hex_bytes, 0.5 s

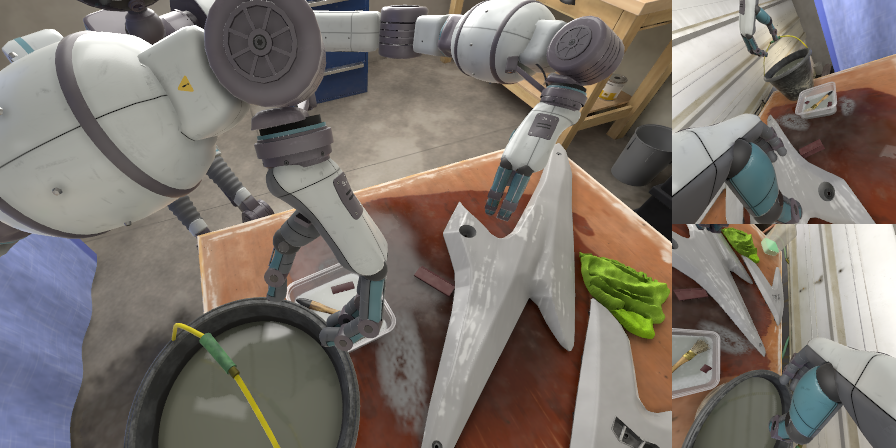R -51 345 161, -45 83 -32, 85 29 -44, 53, tips 22 21 153, 30 94 154, 6 95 154. L 297 484 450, -1 100 -2, 53 2 85, 74, tips 21 -10 153, 30 -105 154, 6 -105 155. Camera 668, -4 78 62, 100 6 0

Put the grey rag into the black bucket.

7C87DA4198008008008E68008008008008008008008008008008018008008008005FC800800800800800800800800800
